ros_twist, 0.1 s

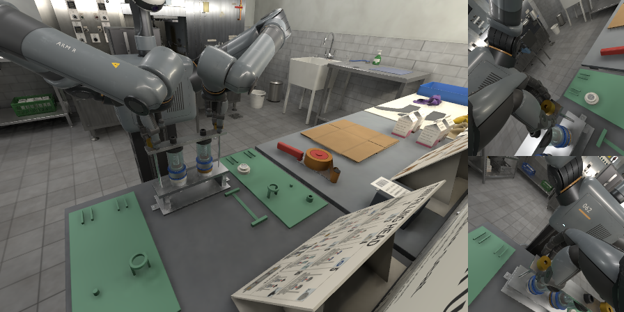R 355 -103 242, 1 -1 -100, -100 -3 -1, 36, tips 17 21 123, 26 73 125, 6 73 125, -13 40 66. L 355 106 241, -1 0 -100, 90 -44 -1, 37, tips 17 -20 124, 26 -73 125, 6 -73 125, -13 -40 67. Base. Camera 891 -209 527, -68 49 -55, 56 83 4

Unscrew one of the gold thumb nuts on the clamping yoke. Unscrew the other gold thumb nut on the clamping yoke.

right_twist: {linear: {x: 0.005, y: -0.005, z: -0.006}, angular: {x: -0.01, y: 0.00, z: -2.20}}
right_gripper: {position: 0.036}
right_thumb: {thumb_x: 0.000, thumb_y: 0.000, thumb_z: 0.000}
right_index: {index_x: 0.000, index_y: 0.000, index_z: 0.000}
right_middle: {middle_x: 0.000, middle_y: 0.000, middle_z: 0.000}
right_ring: {ring_x: 0.000, ring_y: 0.000, ring_z: 0.000}
left_twist: {linear: {x: 0.005, y: -0.006, z: -0.005}, angular: {x: -0.01, y: -0.01, z: -2.12}}
left_gripper: {position: 0.037}
left_thumb: {thumb_x: 0.000, thumb_y: 0.000, thumb_z: 0.000}
left_index: {index_x: 0.000, index_y: 0.000, index_z: 0.000}
left_middle: {middle_x: 0.000, middle_y: 0.000, middle_z: 0.000}
left_ring: {ring_x: 0.000, ring_y: 0.000, ring_z: 0.000}
cmd_vel: {linear: {x: 0.000, y: 0.000}, angular: {z: 0.00}}
